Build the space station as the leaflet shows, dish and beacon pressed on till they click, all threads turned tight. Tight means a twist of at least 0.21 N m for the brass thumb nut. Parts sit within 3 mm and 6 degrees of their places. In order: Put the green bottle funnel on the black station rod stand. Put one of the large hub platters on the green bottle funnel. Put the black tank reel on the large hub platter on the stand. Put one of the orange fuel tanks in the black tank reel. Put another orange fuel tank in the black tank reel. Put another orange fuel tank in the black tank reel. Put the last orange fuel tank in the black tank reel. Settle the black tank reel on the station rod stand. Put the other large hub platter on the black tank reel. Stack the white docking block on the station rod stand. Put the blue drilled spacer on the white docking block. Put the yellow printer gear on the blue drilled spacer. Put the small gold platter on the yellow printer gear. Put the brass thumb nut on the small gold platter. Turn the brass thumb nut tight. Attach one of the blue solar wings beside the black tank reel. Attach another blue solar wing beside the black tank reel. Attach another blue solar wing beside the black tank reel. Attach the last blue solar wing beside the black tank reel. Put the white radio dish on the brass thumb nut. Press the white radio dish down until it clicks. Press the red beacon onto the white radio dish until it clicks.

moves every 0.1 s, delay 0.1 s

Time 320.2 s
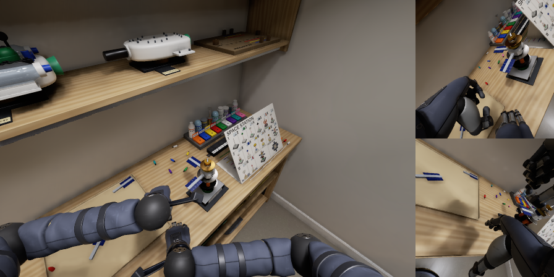C541 R470669298500600500468500595096t515488623i521606624m504606625r487607622l472604602e559624281 L464639318500600500529500404010t518471606i518435608m507457574r490460566l479460559e393602278 E498541

B500500562
B500500567
B500500572
R499500500 B500500576
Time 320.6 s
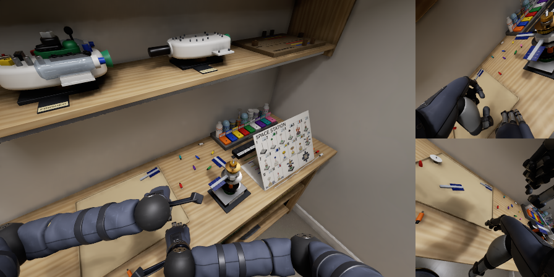C541 R470669298500600500468500595096t515488623i521606624m504606625r487607622l472604602e559624281 L464639318500600500529500404010t518471606i518435608m507457574r490460566l479460559e393602278 E498541

B500500579
B500500581
R500499499 B500500583
B500500584
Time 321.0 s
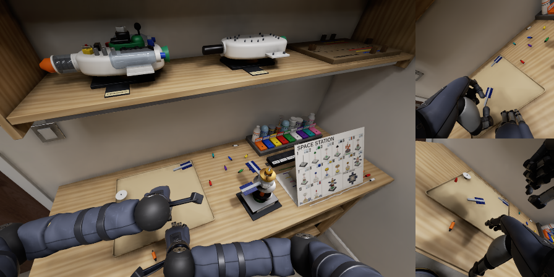C541 R470669298500600500468500595096t515488623i521606624m504606625r487607622l472604602e559624281 L464639318500600500529500404010t518471606i518435608m507457574r490460566l479460559e393602278 E498541

B500500583
B500500582
B500500580
B500500578
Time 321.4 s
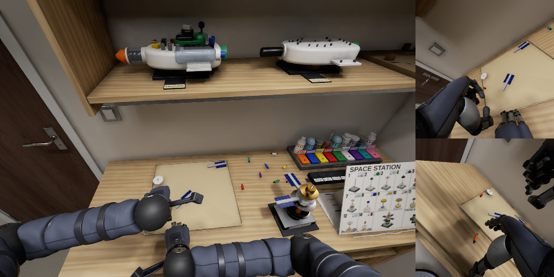C541 R470669298500600500468500595096t515488623i521606624m504606625r487607622l472604602e559624281 L464639318500600500529500404010t518471606i518435608m507457574r490460566l479460559e393602278 E498541

B500500574
B500500570
B500500565
R501500500 B500500560
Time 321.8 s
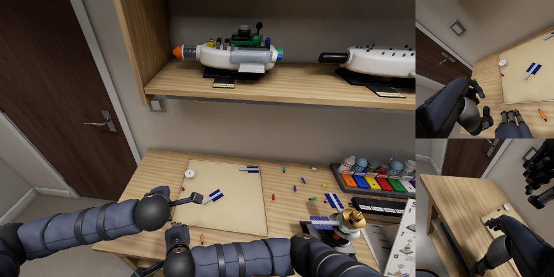C541 R470669298500600500468500595096t515488623i521606624m504606625r487607622l472604602e559624281 L464639318500600500529500404010t518471606i518435608m507457574r490460566l479460559e393602278 E498541

B500500553
B500500546
B500500539
B500500532
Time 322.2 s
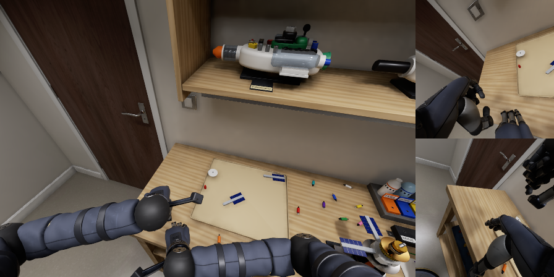C541 R470669298500600500468500595096t515488623i521606624m504606625r487607622l472604602e559624281 L464639318500600500529500404010t518471606i518435608m507457574r490460566l479460559e393602278 E498541

B500500524
R501500500 L501499500 B500500516
L502499500 B500500508
hold
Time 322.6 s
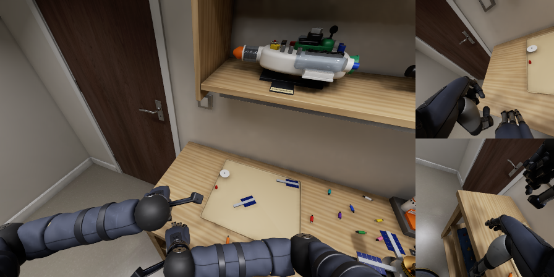C541 R470669298500600500468500595096t515488623i521606624m504606625r487607622l472604602e559624281 L464639318500600500529500404010t518471606i518435608m507457574r490460566l479460559e393602278 E498541

L501500501
hold
R500500500
hold
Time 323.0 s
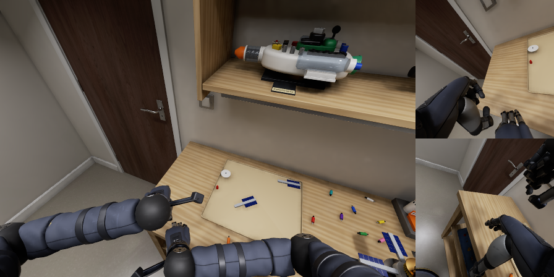C541 R470669298500600500468500595096t515488623i521606624m504606625r487607622l472604602e559624281 L464639318500600500529500404010t518471606i518435608m507457574r490460566l479460559e393602278 E498541

hold
E496501
E478505
E447511
E413519
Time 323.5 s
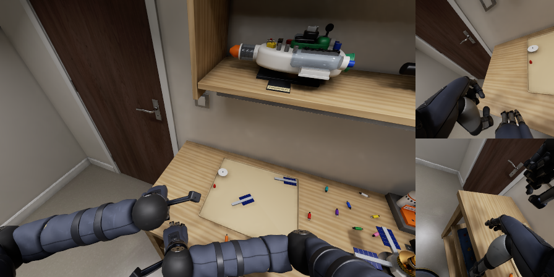C541 R468669297500600500466500594096t515488623i521606624m504606625r487607622l472604602e558624282 L462639317500600500532500405010t518471606i518435608m507457574r490460566l479460559e392602276 E497541

E385525
E372528
E374527
E393523
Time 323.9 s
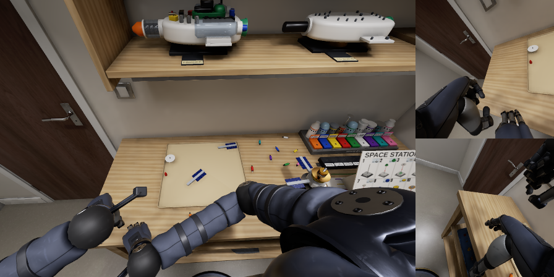C547 R438667276500600500425500566096t515488623i521606624m504606625r487607622l472604602e524621305 L423637290500600500573500432010t518471606i518435608m507457574r490460566l479460559e381600220 E468547

E425516
hold
hold
hold
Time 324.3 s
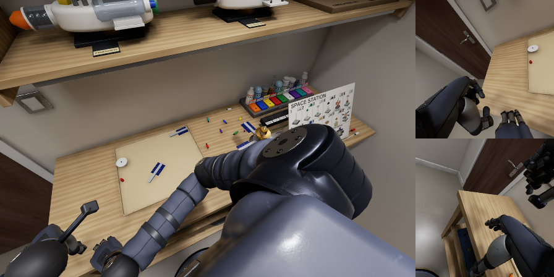C551 R426665256500600500408500540096t515488623i521606624m504606625r487607622l472604602e498620311 L407635265500600500591500458010t518471606i518435608m507457574r490460566l479460559e390598185 E450551

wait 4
Rm500499500
Ri498500500m500485500r500492501l500498501
Ri496500500m500453485r500462496l502480507
Ri495500500m501445465r502437471l505449498
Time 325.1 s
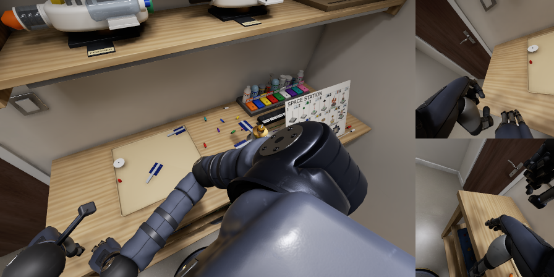C551 R426665255500600500408500539096t515488623i521606624m504603625r487605622l472604603e497620311 L407635264500600500591500459010t518471606i518435608m507457574r490460566l479460559e390598184 E449551

Rm502458453r502446450l507438471
Ri498500500m502482464r502473451l505458452
Rr501495473l502485463
hold
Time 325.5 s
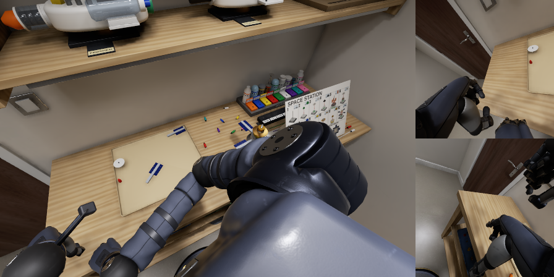C551 R426665255500600500408500539072t515488623i516604624m506545580r489540576l479538579e497620311 L407635264500600500591500459010t518471606i518435608m507457574r490460566l479460559e390598184 E449551

Rr500501497l501500497
Rr500500498l501500498 L497496503
Rr500500499 L491490508
Rl500500498 L483483514
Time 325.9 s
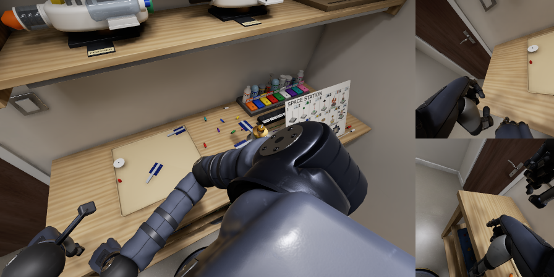C551 R426665255500600500408500539072t515488623i516606624m506544575r490540567l479538562e497620311 L407635264500600500591500459010t518471606i518435608m507457574r490460566l479460559e390598184 E449551

L477478519
Rl500501499 L474474521
L474473521
Rl500501499 L478477518e492484513
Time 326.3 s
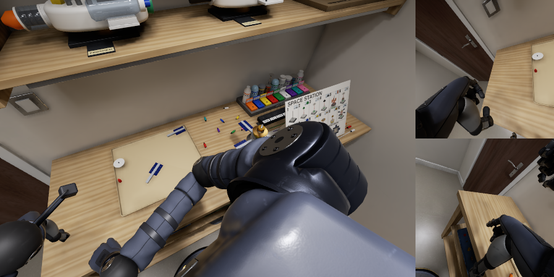C551 R426665255500600500408500539072t515488623i516606624m506544575r490540566l479538561e497620311 L399627270500600500591500459010t518471606i518435608m507457574r490460566l479460559e387593189 E449551

L483482514
L490489508
L496496503
L499499501
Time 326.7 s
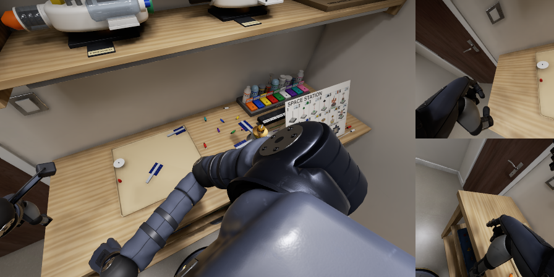C551 R426665255500600500408500539072t515488623i516606624m506544575r490540566l478539560e497620310 L390618278500600500591500459010t518471606i518435608m507457574r490460566l479460559e385588194 E449551

hold
hold
R501502513t500508502i500492502
R502504528t500512501i500489501
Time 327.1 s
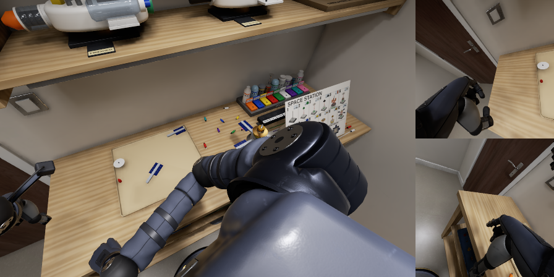C551 R426665255500600500408500539072t515488623i516605624m506544575r490540566l478539560e497620311 L390618278500600500591500459010t518471606i518435608m507457574r490460566l479460559e385588194 E449551

R503506542499500501500t500511501i500488501
R504508550t500510498i500488494e524487535
R505508554498500500500t500509493i500487487e525484535
R505508554t500512487i501487483e526483532
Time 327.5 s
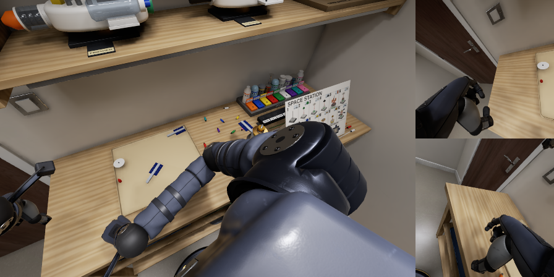C551 R427668274499600499408500539048t515503624i516587623m506544575r490540566l478539560e505616322 L390618278500600500591500459010t518471606i518435608m507457574r490460566l479460559e384588194 E449551

R504508553499500501500t501511484i501490488e526482529
R504509553t501512488i501490494e524482526
R505509554499500501500t501512494i501490499e523482523
R505508554t500510498i500495500
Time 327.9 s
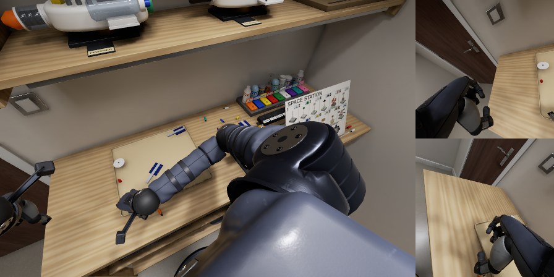C551 R429672297499600497408500539025t517518607i517573608m506544575r490540566l478539560e516608334 L390618278500600500591500459010t518471606i518435608m507457574r490460566l479460559e385588194 E449551

R504508554499500500500t501509499i501495500
R504508554499500500500t499499499i500497499m500500499r500500499
R505509554499500501500t500506497i502489495m500500497r500501498l501500498
R504508554499500501500t500499500i500498500m500500499r500501500l501500500e510482512
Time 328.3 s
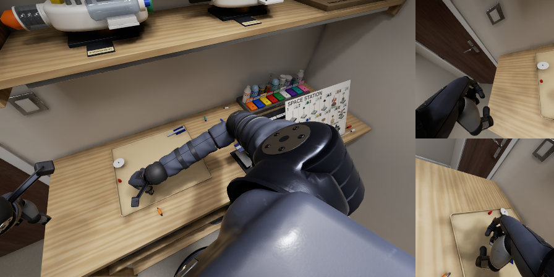C551 R431676320499600496408500538015t517525606i517566607m506543574r490540566l478539560e524601342 L390617278500600500591500459010t518471606i518435608m507457574r490460566l479460559e384588194 E449551

R504508552499500501500t501502501m500500501r500500501e505482512
R504507550499500501500t501500500i500500501m500500501r500500501
R504506540t501511496i502490495m500500498r500500498l500500498
R503504528t500501501i500501501m500500501r500500499l499500500
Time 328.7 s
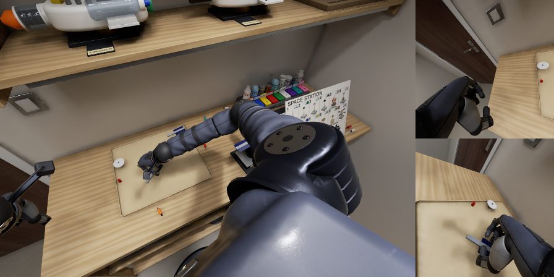C551 R432679342497600494408500538010t517528606i518563607m506543574r490540566l479539560e527594347 L390617278500600500591500459010t518471606i518435608m507457574r490460566l479460559e385588194 E449551

R501502514m500500501r500500501l500500501
R500500504500500500500t500495502r500500501l500500501
hold
R500500499
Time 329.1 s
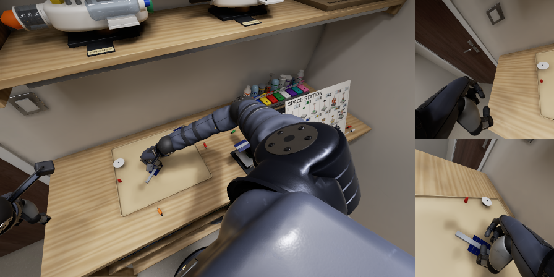C551 R433680348497600494408500538010t517529606i518564608m506543574r490540566l479539560e526592348 L390617278500600500591500459010t518471606i518435608m507457574r490460566l479460559e384588194 E449551

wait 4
R500500499
hold
R500500499
hold
hold
R497507492
R494514485
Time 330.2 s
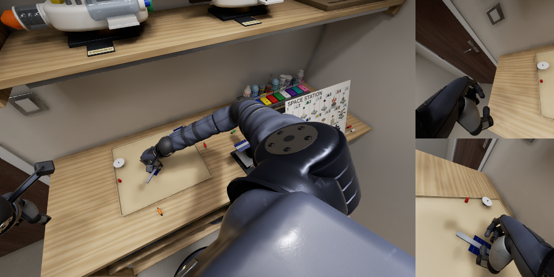C551 R433680347497600494408500538011t518529606i518565608m506543574r490540566l478539560e526592348 L390617278500600500591500459010t518471606i518435608m507457574r490460566l479460559e384588194 E449551

R494518484
R495518487500500500500t500504501i500496500
R497518492i500495500
R499516497t500504500i501495500
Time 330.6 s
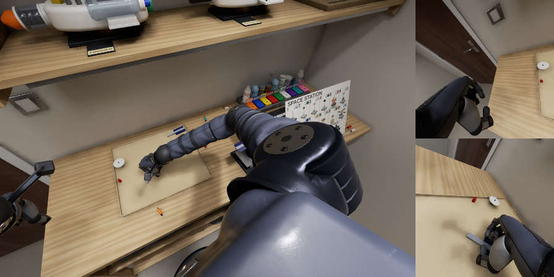C551 R430687341497600494408500538010t518529606i518564608m506543574r490540566l478539560e523598344 L390617278500600500591500459010t518471606i518435608m507457574r490460566l479460559e385588194 E449551

R500510499t500503500i501495500
Ri501495500
Rt500502500i500495500
Rt500499499i500499499
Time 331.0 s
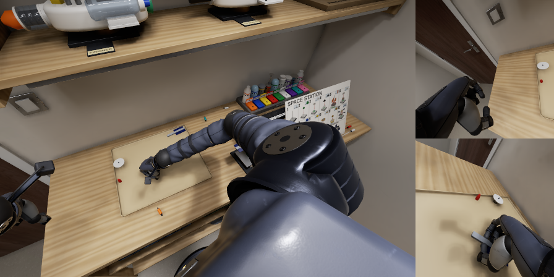C551 R430691341497600494408500538003t518533607i519558608m506543574r490540566l478539560e522601342 L390617278500600500591500459010t518471606i518435608m507457574r490460566l479460559e384588194 E449551

Rt500502498i500498498m500500498r500500499l501500499
Rt501503498i501497498m500500497r500500497l501500497 L500500500
Rm500500497
Rt501503499i501495499m500500497r500500497l501500497
